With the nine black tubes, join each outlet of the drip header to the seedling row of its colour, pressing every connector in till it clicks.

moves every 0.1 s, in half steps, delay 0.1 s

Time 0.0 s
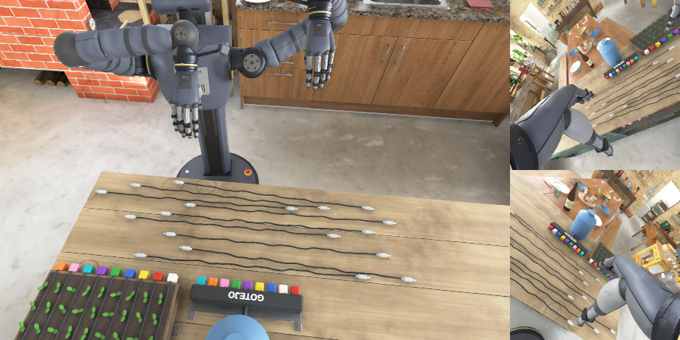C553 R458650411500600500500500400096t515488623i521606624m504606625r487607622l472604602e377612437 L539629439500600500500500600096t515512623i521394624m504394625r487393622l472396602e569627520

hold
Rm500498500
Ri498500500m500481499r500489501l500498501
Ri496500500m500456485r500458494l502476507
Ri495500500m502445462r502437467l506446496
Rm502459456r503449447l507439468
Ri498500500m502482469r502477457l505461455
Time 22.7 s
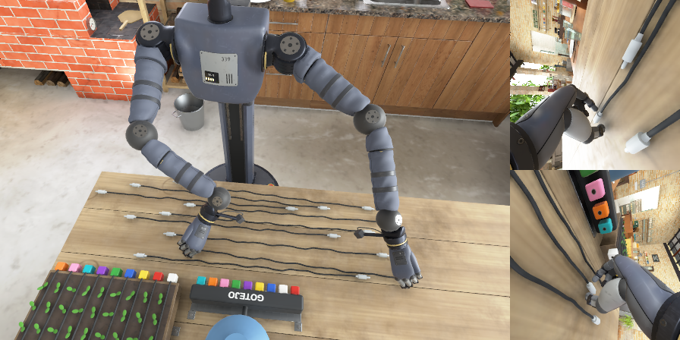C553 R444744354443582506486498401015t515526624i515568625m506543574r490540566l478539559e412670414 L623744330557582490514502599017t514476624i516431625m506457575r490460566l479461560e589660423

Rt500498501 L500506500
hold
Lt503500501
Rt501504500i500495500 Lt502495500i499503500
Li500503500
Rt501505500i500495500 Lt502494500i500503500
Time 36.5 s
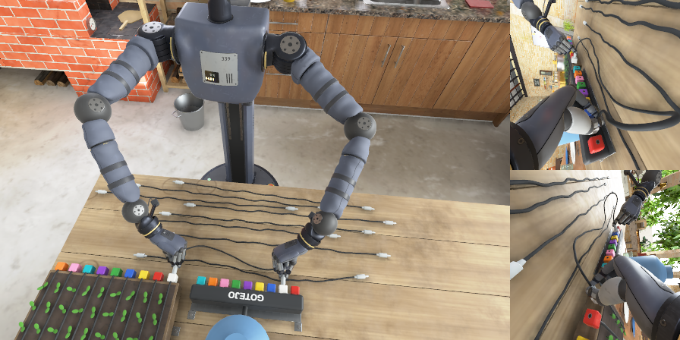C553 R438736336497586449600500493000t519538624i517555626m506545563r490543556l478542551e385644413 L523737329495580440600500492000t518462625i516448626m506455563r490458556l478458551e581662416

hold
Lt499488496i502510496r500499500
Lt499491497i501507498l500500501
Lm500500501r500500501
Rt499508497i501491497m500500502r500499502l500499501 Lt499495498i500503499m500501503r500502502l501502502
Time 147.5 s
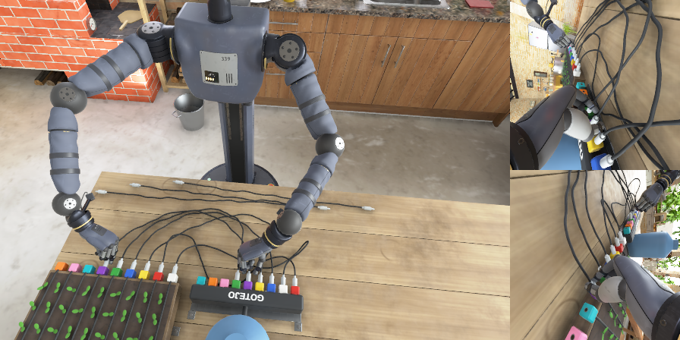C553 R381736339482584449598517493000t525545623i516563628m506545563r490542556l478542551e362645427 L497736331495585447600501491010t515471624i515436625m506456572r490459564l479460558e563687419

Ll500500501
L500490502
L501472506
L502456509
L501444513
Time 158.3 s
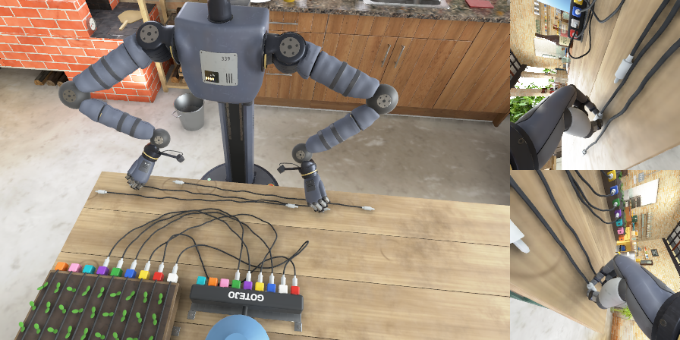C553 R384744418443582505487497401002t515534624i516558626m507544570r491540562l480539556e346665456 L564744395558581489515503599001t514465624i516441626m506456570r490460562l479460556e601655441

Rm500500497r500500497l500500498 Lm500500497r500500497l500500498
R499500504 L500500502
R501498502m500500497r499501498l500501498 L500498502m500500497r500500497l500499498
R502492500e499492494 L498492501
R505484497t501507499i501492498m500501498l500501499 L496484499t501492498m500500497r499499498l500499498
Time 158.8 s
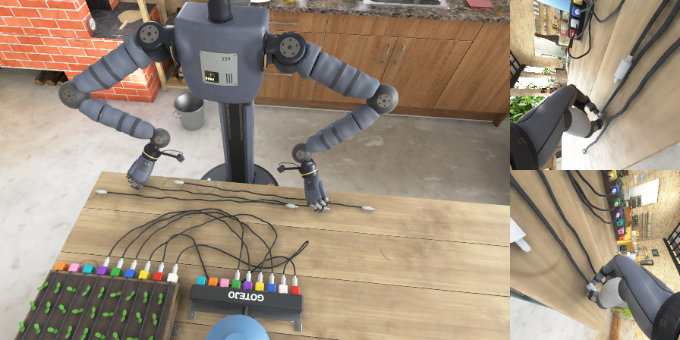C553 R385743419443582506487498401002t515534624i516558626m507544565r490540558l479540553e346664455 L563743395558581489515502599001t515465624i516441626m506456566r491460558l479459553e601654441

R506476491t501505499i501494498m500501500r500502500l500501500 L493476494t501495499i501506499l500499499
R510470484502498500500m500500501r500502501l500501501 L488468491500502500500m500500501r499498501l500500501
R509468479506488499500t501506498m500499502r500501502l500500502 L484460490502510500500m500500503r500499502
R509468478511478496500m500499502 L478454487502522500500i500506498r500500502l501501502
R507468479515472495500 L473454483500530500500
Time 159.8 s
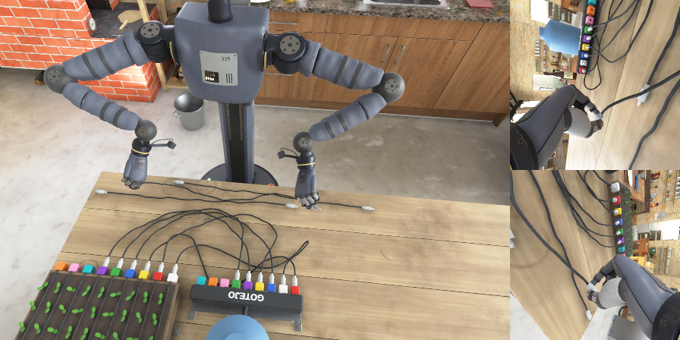C553 R387730408444583501523516404002t515534624i516558626m507544567r490542560l478540554e341651458 L550727386550582471549501587002t515466625i516441626m507456567r490459559l479460554e604647446

R491486467515466499500 L446498469500536500500
R486488464512466501500 L445500471502536500500
R482494463512466501500t501508498 L443500470501534502500
R480498462512466503500i501492498 L442500468501534502500
R478500462510464502500t501509498m500501499r500500499l501500499 L440500465502536500500
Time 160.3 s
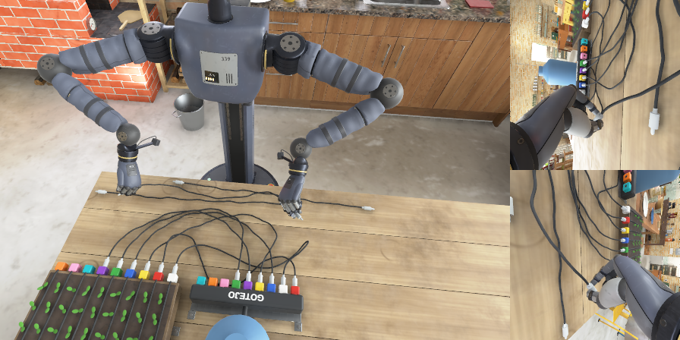C553 R384727399444583494551528418002t515534624i516558626m507544567r490542560l478540554e339643460 L534726378538582457575500567002t515466625i516441626m507456567r490459559l479460554e602647439

R478500462508464502500t502510497i502490497m500501498 L439500463502536500500t501493498i501506498
R477500460505464503500i502489497r500501498l500501498 L437498463500534502500t501492498i501507498
R475500457503462505500m500500498r500501498e502478490 L437498463500534502500t501491497i501508497m500500499e470494452
R474500455503462505500t501509497m500500498r500501498l500501498e503480488 L433500462502536500500m500500498r500499499l500499499
R472500452501464502500e502486490 L430500457502536500500r500499498
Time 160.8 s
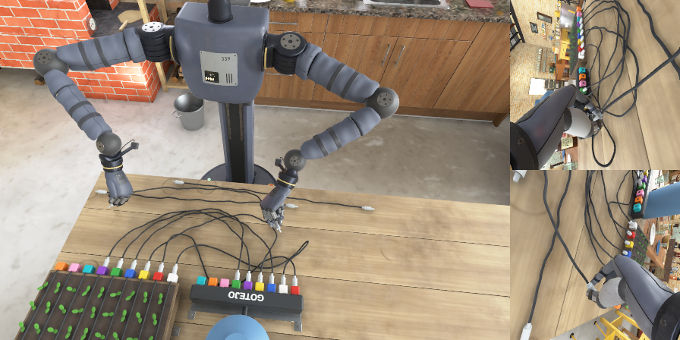C553 R378727387446582480574534442002t516535624i516558627m507545565r490542557l478541552e339638460 L517726367522583448592500539002t515465624i516441626m507456567r490459559l479460554e596648428

R470502452500464502500e501496494 L424502455502534500500t500493498i501507498r500499499
R467500449497462503500e505496487 L421500453501534502500t500494498i501506498
R466502445497462503500e506500485 L419498452501534502500i501505499m500500501r500500501l500501501
R463502438496462501500t500508498i501491497e509506478 L419500450500530500500i501506499m500500502r500501501
R462504434494464499500t500506499i501494498m500500501l500500501e512522476 L423504451500524500500t501495499
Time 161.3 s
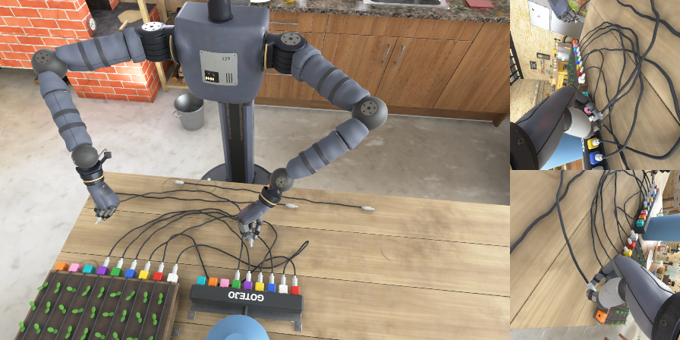C553 R370727373454580462588536469002t516534624i516558627m507545564r490543557l478542551e340636456 L495727355504583445600500508002t514465624i516440626m507456566r490458559l478459553e581643411

R462504427494466499500t500505499m500500502r500499502l500499502e514538475 L429506452502520500500r500500501l501500501
R467516433496472499500t500506498i501494498m500499503 L445516452502516500500t501495499i501507498r500500501
R474528436496478499500r500499503l501499502 L464530452500512500500
R484532445 L481534457
R494534454500494502500 L493532461
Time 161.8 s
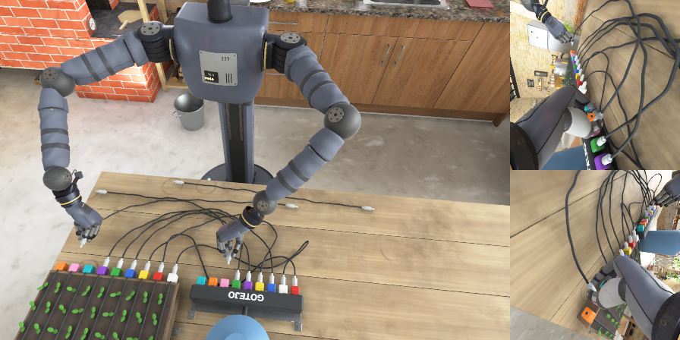C553 R361731354466579449594534490002t515534624i516558626m507544567r490541559l479540554e345646448 L480731342496584446600500492002t515466624i516441626m507456567r490458560l479460554e558637397

R499524461 L498522465
R498514467m499500501l500500501 L499512469
R496504481498500500500 L498504481
R499502494 L499500494
hold
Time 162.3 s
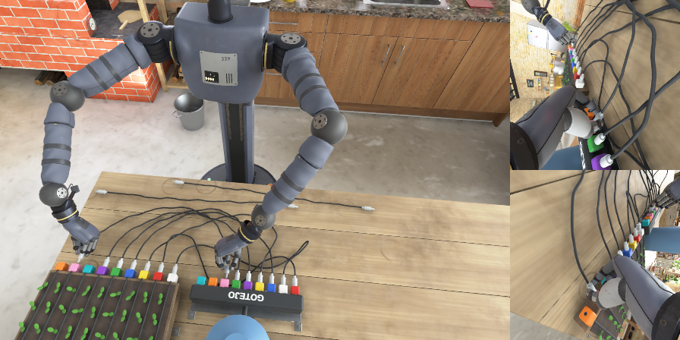C553 R360736346467579448594534491002t515534624i516558626m506544567r490541560l479540555e352653440 L479736334496584446600500492002t515466624i516441626m507456567r490458560l479460554e549640394

hold
hold
hold
R501498496502498500500 L499502498502502500500
R502498492504496501500 L497500495504504501500
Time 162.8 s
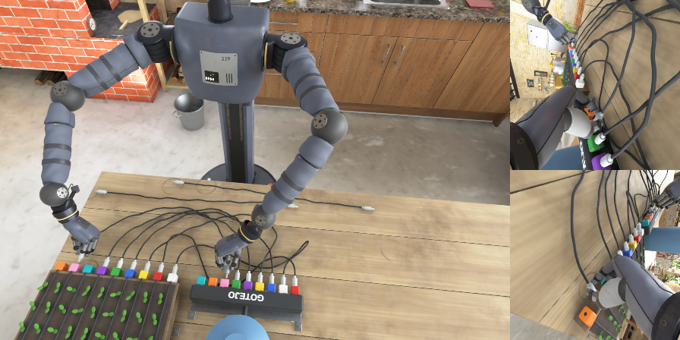C553 R361736346467579448594534491002t515534624i516558626m506544568r490541560l478540555e352653440 L479736334496584446600500492002t515466624i516441626m507456567r490458560l479460554e549640394

R502498490 L497498493
R500500492 L499500494
R499500494 L499500494
R499498494 L499500494
L499500494
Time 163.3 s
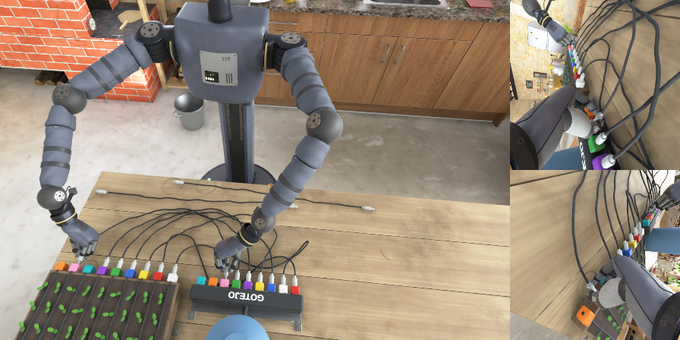C553 R361736343467579449594534493002t515534624i516558626m506544568r490541560l478540555e354654438 L479736332495585447600500491002t515466624i516441626m507456567r490458560l479460554e546638393

hold
hold
hold
Rt500510498i501490497 Lt499490497i501509497
R499500498t500514496i502486495m500501498r500501498l500501498 L502498499t500486496i502513496m500500499r500500498l500500499
Ri502485495 L500498498i502513495m500500497l500499498
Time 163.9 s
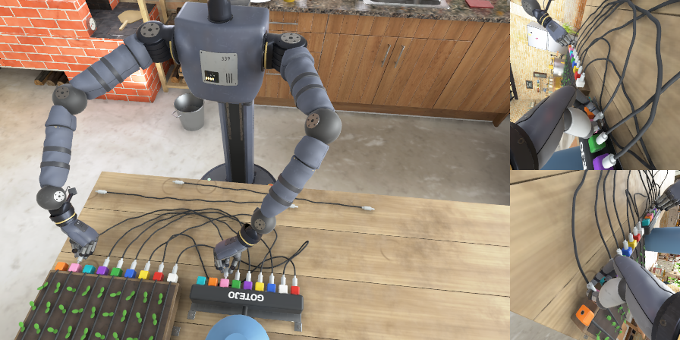C553 R361736343467579449594534493002t516535624i516558626m506544568r490541560l478540555e354654437 L479736332495585447600500491002t515465624i516442626m507456567r490458560l479460554e545638393

R499500496m500500497r499501497l500501498 L501500496r500499497
R499500494t500516495i503483494m500500497l500501498 L499500494i502514495m500500497l500499498
R500502492t501518493i504480492r500501498 L500500492t501485495i503515495r500499498
R499502487t501521492i504478491 L498500489t501482494i503517494m500499499
R499502485t501523491i503475489 L499500485t501480492i503520492l500500499
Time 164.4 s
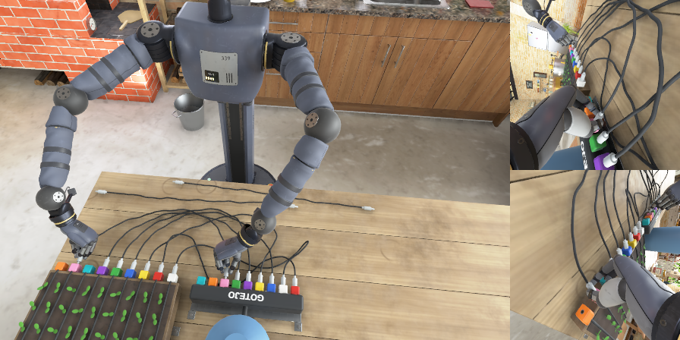C553 R360736342467579449594535493001t516535624i518558627m506545563r490543557l478542552e355655437 L479735331495585447600500491001t515465625i516442626m507456563r490457557l478458552e544638393

R500502482t501525489i502472487 L500502482t501477491i503522490
R501500480t501526488i503471486 L501502478t501475490i505525489
R501500480 L503502480t500473488i505527487
R499502485t501525489
Lt500474488
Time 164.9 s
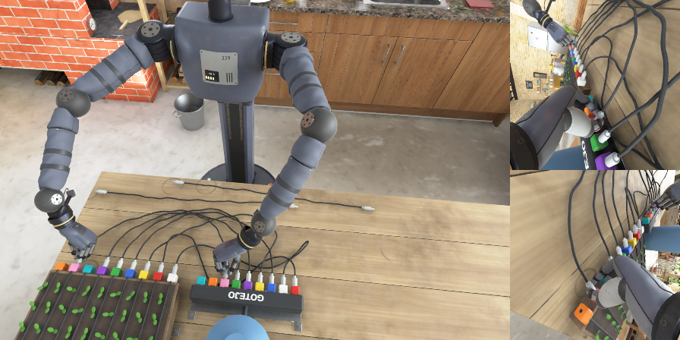C553 R360736341467580450594534494000t517536624i517558626m506545563r490543556l478542551e357656435 L478735330494585447600501490000t517464624i516442626m507455563r490457556l478459551e542638392

hold
Rt500519493i503478491 Lt500480492i504521491
R498502489t500507498i501492498 Lt500493498i501507498
R498500491498500500500t500499500i501501500 L502504492t500501500i498499500
R497500493t500498500i501502500 L498506500t498502500i493498500
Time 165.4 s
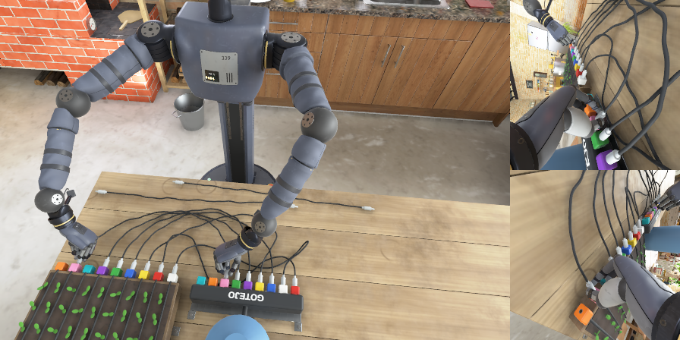C553 R361736341467580449594534494002t519535624i516559627m506544563r490543556l478542551e357656435 L479735330495585447600500491002t518464624i519440626m507455563r490457556l478459551e542638392

R500502500t499497500i500503500e496492501 L500504502t499503500i498498499
R501504515t499496500i500503500 L501504513t499504500i498497499
R498504526t498494500i499506499m500501503r500498503l501498503 L503504523t499505500i498495499m500502503r500501502l500501504
R497504528i499503499m500499505r500499503l500499503 L502506527i499497500m500501503r500502506l500501503
R500504525t498499500m500497506r500498506l500499504 L500504525t499502500m500501507r500501505l501502506
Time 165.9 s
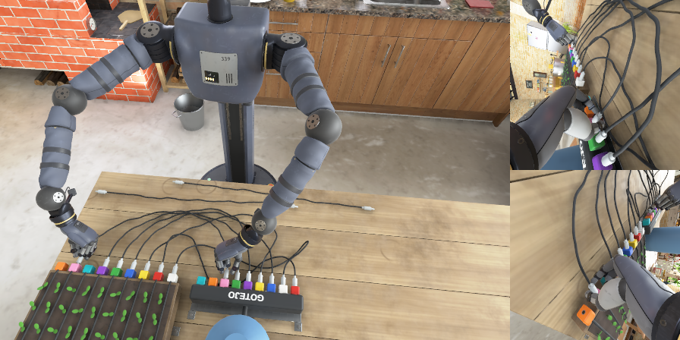C553 R360736344467579449594534493010t517529624i516564626m506545565r490542558l478541553e355654437 L479736332495585447600500491009t516470624i515436625m507456565r490458558l478459553e545638393

R501504515m500499506r500500504l500499502 L501504515m500500504r500501503l501500503
R501502504m500501504r500500504l500500502 L501502504r500500502l500500503
R502500499m500501504r500500502l500500502 Lm499500502r500500502l500500502
Ri499499500r500500502 Lr500500502
Rt500503501i500495500m500500502r500499503l501499503 Lt500496500i500505500m500500505r500501503l501501502
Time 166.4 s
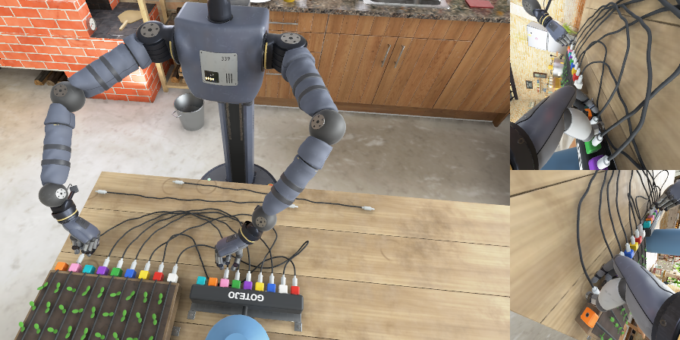C553 R360737346467580449594534493010t515529624i516565626m506543573r490541564l478540557e352654440 L479737335495585447600500491010t515471624i516435626m506456570r490459563l478460558e548640393

R502498499t500504501i500494500 Lt500495500i500506500m500500504
R505498497t500504500i501493500m500500501 L502498500i500506500
Rt500506500i501494500 Lt500496500i501506500
Rt500506500i501494500 Lt500496500i501506500
Rt500505500i501494500 Lt500496500i501506500
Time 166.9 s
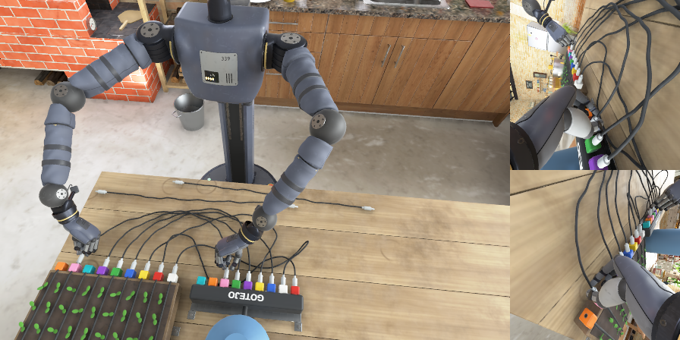C553 R361737346467580449594534493000t515535625i516557626m506543574r490540566l479539559e353654439 L480737335495585447600500491001t515465624i516442626m506457574r490460566l479461559e548639394

R498500500t500502499 Lt500496500i500501499
R499498498t500508497i501492497m500500499r500500499 L500498498t500496500
R499498496t500513496i501487496m500500497r500500497l500500497 L499498496t500498499i501506498
R498496489l501500497 L500498490t500495498i501511498m500500498r500499499l500500499
R495496485t500513496i502487495m500500497r500500497 L501496486m500500497r500500497l500500497
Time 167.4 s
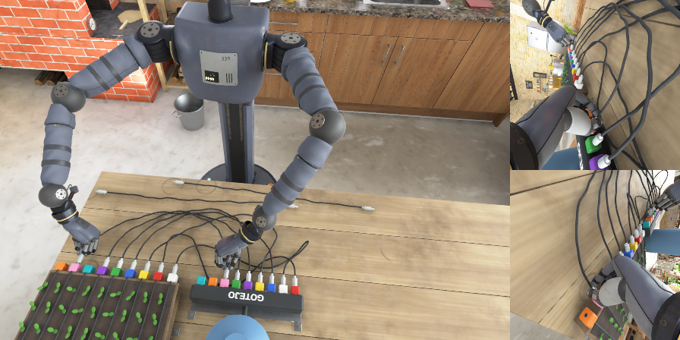C553 R361737346468580449594534494000t516537625i516554626m506543572r490540565l479539558e353654439 L479736335495585447600500491000t516462625i516444626m506456574r490460566l479461559e548639393

R495498478t500515496i502486495m500500497r500500497l501501498 L503498480t499493498i501511497m500500497
R498500475t501516494i503485494m500500497l500500498 L504500476t499491497i502512496m500500497r500500497
R498500475t500518494m500500497r500500497l500500498 Lt499489497i502512496m500500497r500500497l501499497
Rt500519494i503485494m500500497r500500497l500500498 L503502478t499487496i502513495m500500497
Rm500500497l500501498 Lt499486495i502515494m500500497r500500497
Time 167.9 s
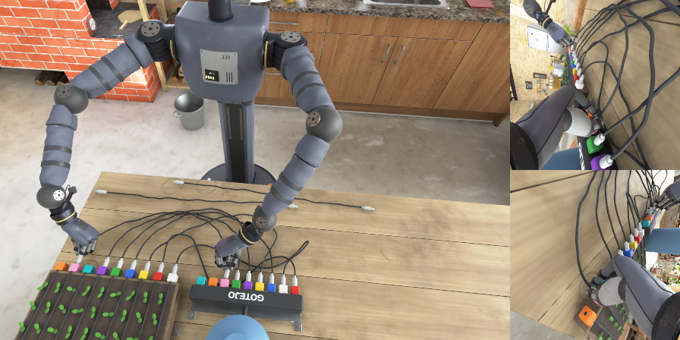C553 R360736345468580450594534494000t518536625i519552626m506543568r491540560l479540554e355655437 L479736334494585448599501490000t517464625i517447626m506456569r491460561l479460555e545639393

Rm500500497r499501497l500501498 Lt500485495i503515494m500500497r500500497l500500498
Lm500500497l500500498
Rm500501498l500501498 L505500479t499485495m500500497r499499498
R502502482 L503502480m500500497l500499499
R505500479r500501499l500501499 L499504477
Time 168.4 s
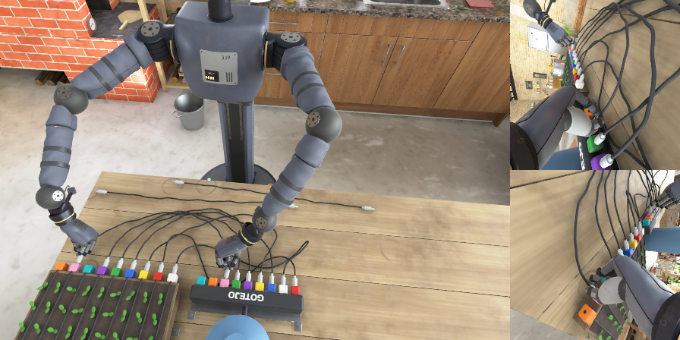C553 R360736344467580449594534493000t521538625i524553627m506544564r490541557l478541551e355655437 L479736334494585448600501490000t519463625i519448626m506456565r490460558l479460552e545639393

R506500473 L498504473m500499498r500499499l500499499
R504500464 L502502466
R503500460i495483493m500501499r500502499 L505502462
R502500455 L508502457r500499499l500499499
R502500455 L508502457
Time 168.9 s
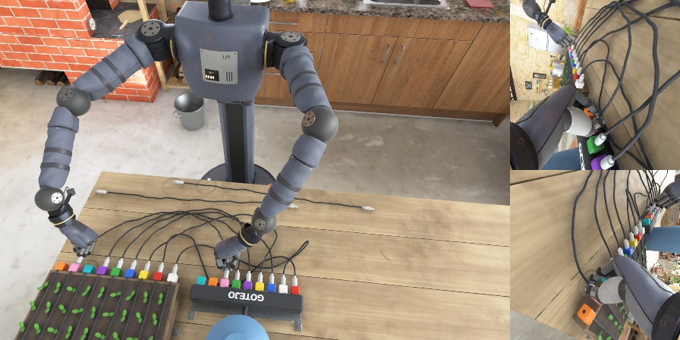C553 R360736343467581451594534494000t524540625i523556627m506545563r490543556l478542551e357656435 L479736333494585448599501490000t520463625i520448626m506455562r490459557l478459551e543639392

hold
R502496466 L504504474
R503496480 L501502488e519500505
R502496492e481484512 L499502498e522502503
R502496500 L497502505e516500504
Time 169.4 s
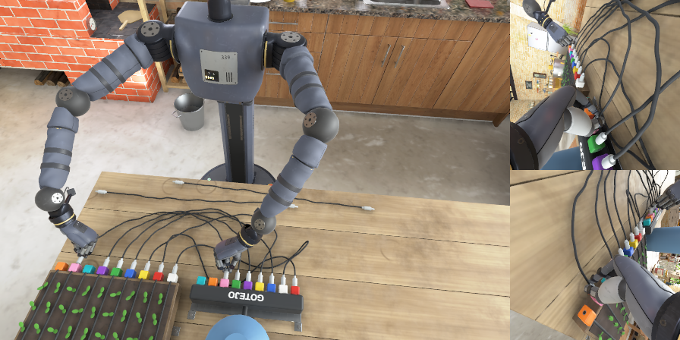C553 R360737343467580450594534494000t523540625i522556627m506545563r490543556l478542551e357656435 L479736332495585448600500490000t519462624i520447626m506455562r490458556l478458551e544639392

R502496500 L497500505e510502502
L497500503
R501498496 L495500503t498491497i499512496r500499500
Lt498494498i498508497m500500501l500501501
R501498496 Lt499493498m500500502r500500501l501501501
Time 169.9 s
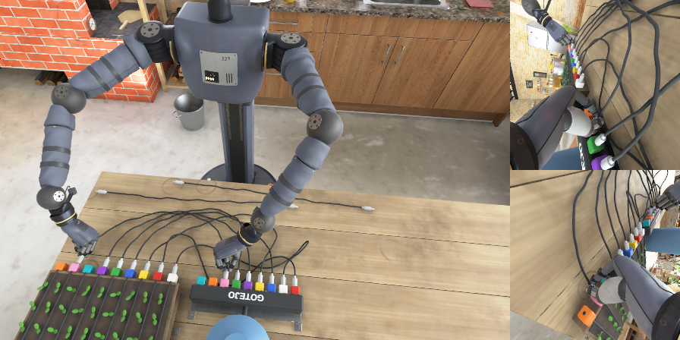C553 R360736344467580449594534494000t521540625i521556627m506545563r490543556l478542551e354653437 L478736333495585447600500491000t516464625i517448626m506455563r490457556l478458551e546640393

Lr500500502l501501502
R499498496 Lt500490497i502508497m500500502
R498498491 Lr500500501
R495496485 L502500500
R494496474 L502500500t500488497i501508497
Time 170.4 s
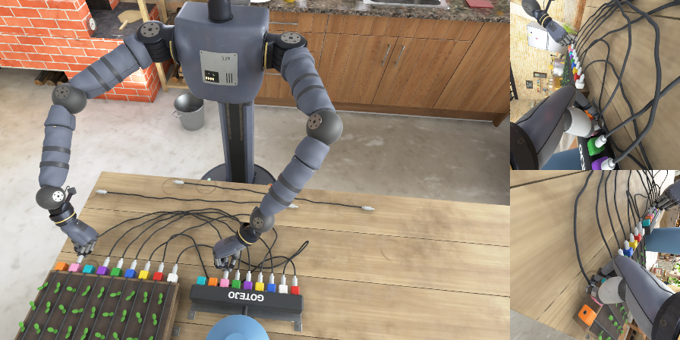C553 R360736344468580449594534494000t521540625i521556627m506545563r490543556l478542551e354654437 L478736333495585447600500491000t516466625i518449625m506455565r490458558l479459553e546640393

R495496462 Lt500487497i501510497
R495494452 Lt500485496i501511496m500500499r499500499l500500499
R493494449 Lt500484495i501513495l500499499
R497494450 L499504498t501483494i502515494m500500498r500499498
L499504498t502482494i503516494l500499499
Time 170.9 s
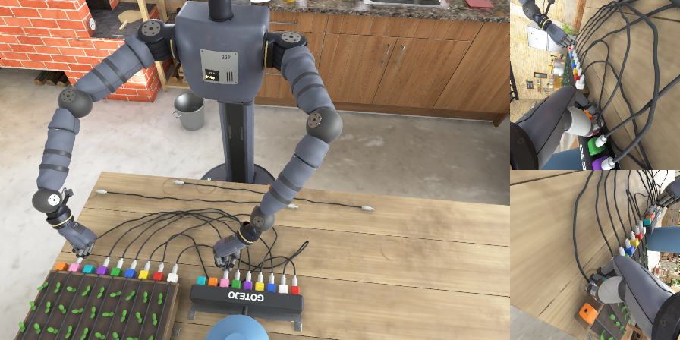C553 R359737342468581452594534495000t525543624i523560628m506545563r490543556l478542551e359656433 L478736334495584446600500491000t515465625i517449626m506455564r490457557l478458552e546640393

hold
L500502498
L502500499t501482494
R501486488 L500498498
R501488488t493513496 L499500498
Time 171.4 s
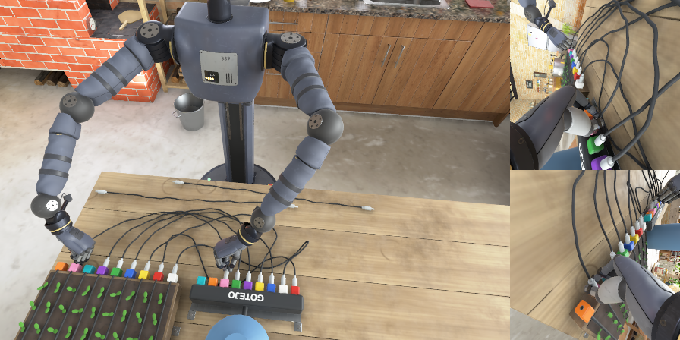C553 R359738338468580450594534494000t524540625i521555627m506545563r490543556l478542551e361657431 L478736333495585447600500491000t516464625i518449626m506455563r490457556l478458551e547640393

R500488490t497506498i498491497 L498500500
R500488492t501500500i500501500
R499488494t500498500i500501500
R501488496t499497500i501502500
R503494513t499496499i501501499
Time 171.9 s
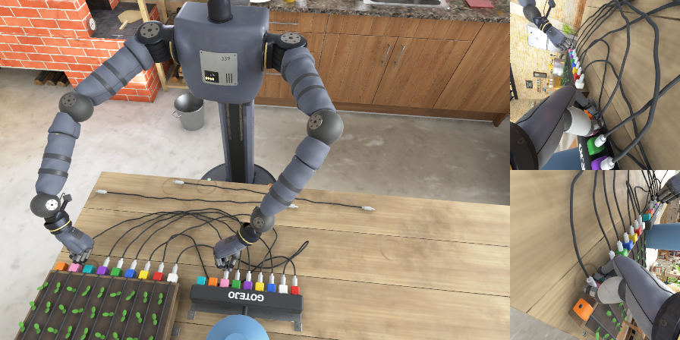C553 R359736337468580449594534494000t525538625i521560628m506545563r490543556l478542551e361657431 L478736333495585447600500491000t516465625i518449625m506455563r490457556l478458551e546640393

R505498530t496491499i499506498m500499504r500499502l500499501
R505502540t493490499i497506497m500499506r500498506l501498505
R505504540t493494500i494505498m500500506r500498504l500499504
R506504528t495499500i497501499m500500506r500497504l501498504
Ri497498500m500499505r500498504l501498503
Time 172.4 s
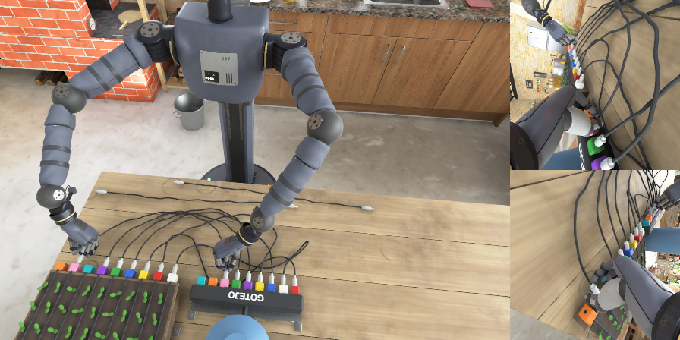C553 R360736345467579449594534493013t517528624i517567625m506545569r490541560l478540555e353654438 L478736333495585447600500491000t516465625i518449625m506455563r490457556l478458551e546640393

R502500500m500499504l501499503 L500500498
R502500499t499500500m500500502
Rt499501500i499500500m500500502r500501502l500501502
Rt499504500i500497500r500501502
R502502499
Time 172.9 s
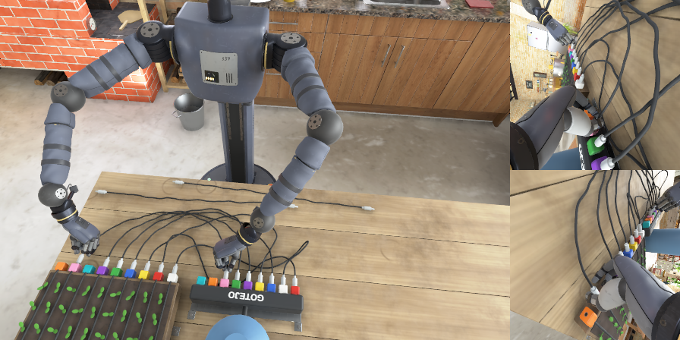C553 R360737346467580449594534493010t515530624i515565625m506544574r490540565l479539559e352654439 L478736333495585447600500491000t516465625i518449625m506455563r490457556l478458551e546640393

Rt500504500i500496500
Rt500504500i500496500
Ri500496500
Rt500503500i501496500
R499500498t500504500i501496500
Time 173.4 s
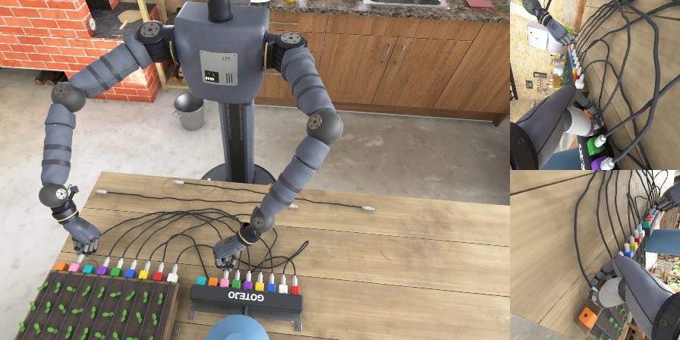C553 R361737346467580449594534493001t515535624i516559625m506543574r490540566l479539559e353654439 L478736333495585447600500491000t516465625i518449625m506455563r490457556l478458551e546640393

R499498498i501496500
R499498494t499500500i500496500
R497498487t500503499i500496499
R498498483t500508497i501492497m500500498r500500498l500500498
R497498479t500513496i502488495m500500497r500500497
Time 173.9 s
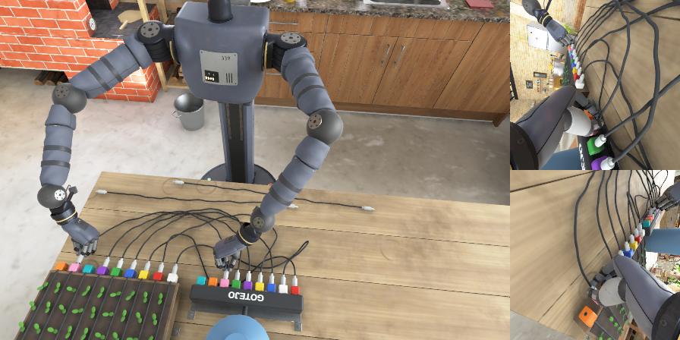C553 R360737345468580449594534494000t517537624i516556626m506543574r490540566l479539559e354654438 L478736333495585447600500491000t516465625i518449625m506455563r490457556l478458551e546640393

R499498479t499514496i502487495m500500497l501500497
R498496481m500500497r500500497
R498496481m500500497r500500497l501501498
Rm500500497l500500498
Rm500500497r500500497l500500498
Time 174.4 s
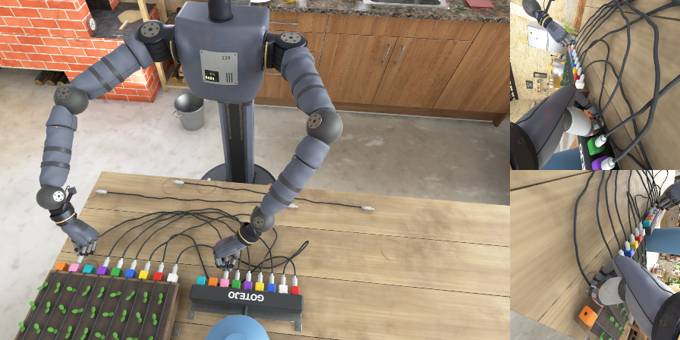C553 R360737344468580450594534494000t518539624i517556625m506544569r490540561l479540555e355655437 L478736333495585447600500491000t516465625i518449625m506455563r490457556l478458551e546640393

R499494479
R498490475m500500497r500501497l500501498
R497490469
R498490463m500500497l500501498
R496490458r499501498 L500502498
R494490454
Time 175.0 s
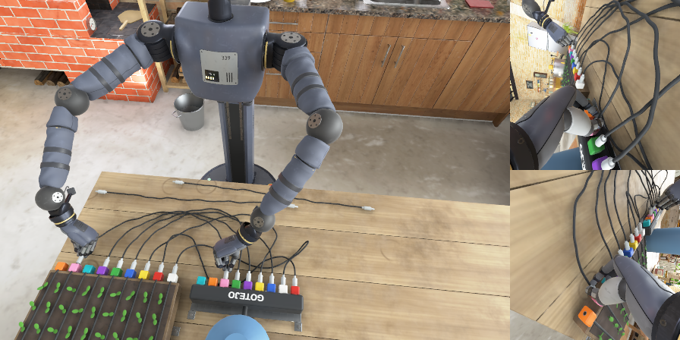C553 R360737344468581451594534495000t520539624i517556626m506544565r490541558l479541552e356655436 L478736333495584447600500491000t516465625i518449626m506455563r490457556l478458551e546640393

R496492458m500501498l500501499
R495494460
R494496472r500502499e505496489
R495500486
R497502497
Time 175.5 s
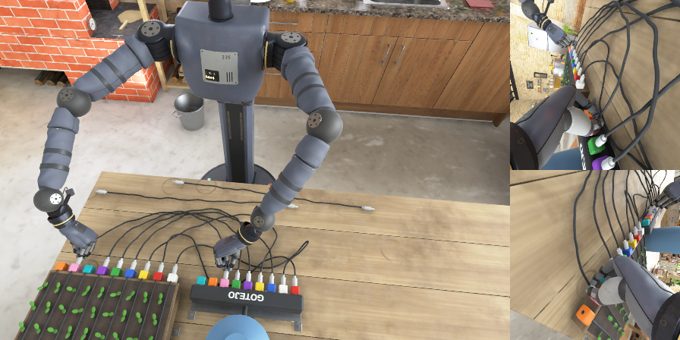C553 R360736343468581451594534495000t520539625i518556626m506545562r490542556l478542551e357655435 L478736333495584447600500491000t516465625i518449626m506455563r490457556l478458551e546640393

R497502503
R500500502
R500500502 L499500498
hold
R498500500t499511496i502488496
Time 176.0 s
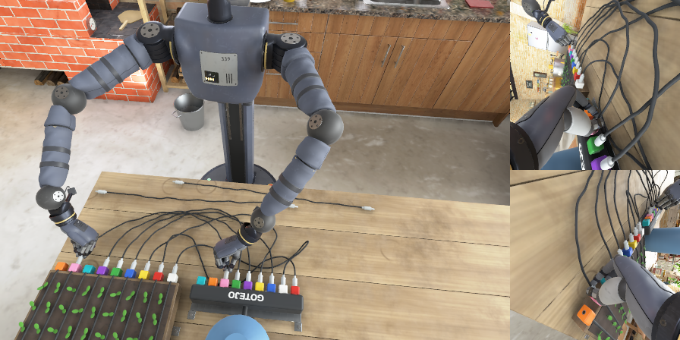C553 R360736344468580449594534494000t517539625i516556625m506545562r490543556l478542551e354654437 L478736333495585447600500491000t516465625i518449625m506455563r490457556l478458551e546640393

hold
hold
hold
Rt499505497i501493497m500500502r500498502l500499501 Lt500489496i500507497m500500502r500501502l500501501
R500500500t498496499i499502499m500499507r500499504l501498505 Lt500499498i499495499m500500506r500503506l501502505
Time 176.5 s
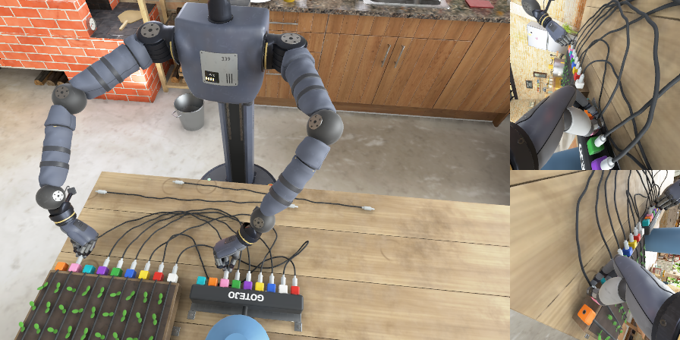C553 R360736344468580449594534494000t517539624i516556626m506545562r490543556l478542551e354654438 L478736333495585447600500491000t516465625i518450625m506455563r490457556l478458551e546640393

Rt499491500i499507500m500497508r500498509l501499505 Lt499505499i498487500m500502509r500502508
Rt499490501i499508500m500499509r500499505l500499504 L500500498t499506499i497485499m500501508r500501507l500501503
R502498499t499493501i499507500 L502500500t499506500l500500502
Ri499503500r500500502l500500502 Li499496500m500500502
Rm500501501 Lt500501500m500500501r500500501l500500502
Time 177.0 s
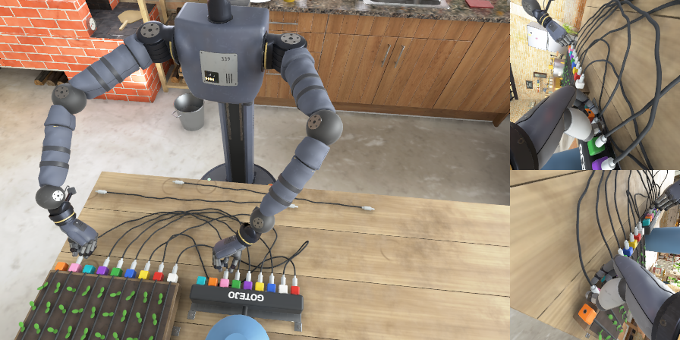C553 R360736344467580449594534493009t515529624i515564625m507543573r490541563l478540556e354654438 L478736333495585447600500491010t515471624i515436625m506457573r490459565l478460556e546640393

Ri500499500r500500502 Lt500499500
Rt500501500r500500502l500500501 Ll500500502
R500496502r500499501 L500496502
R501480504 L501482504
R500464510500502500500l501499501 L502464509500498500500l501501501
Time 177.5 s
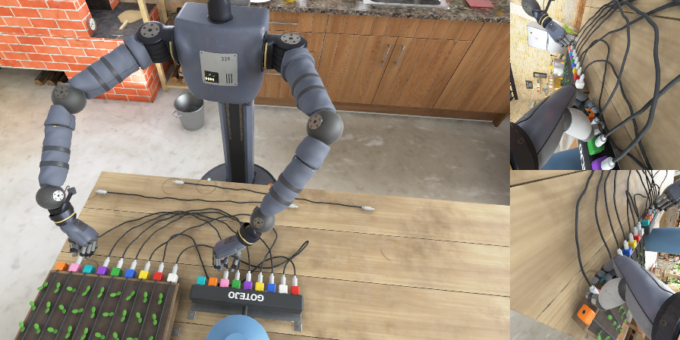C553 R360736344468580449594534494010t515529625i515564625m507544574r490540566l478540558e354654438 L478736333495585447600500491010t515471624i515435625m506457574r490459566l478460559e546639393

R500454518498508500500 L506452518500492500500
R498454526497516497500e467456533 L512450527500486500500
R498460536495526497500 L524456538500476500500
R498468545493534496500 L536468549499468498500
R498480551493536494500 L543482553499464498500
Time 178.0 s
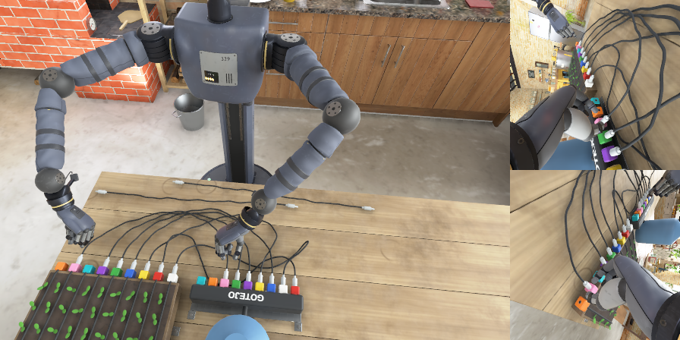C553 R359725350461578452592532479010t515530625i515564625m507544574r490540566l479539559e347644445 L482724340502585447600500505010t515471624i515435625m506457574r490459566l479461560e556632396

R497488555493536494500 L545492554498464500500
R497498557493536494500 L547500552498462500500
R497504557494536492500e477502554 L548502550498462500500e544530531
R495504556493536494500 L546504548498464500500e533524526
R493504554491538494500 L545504545498464500500
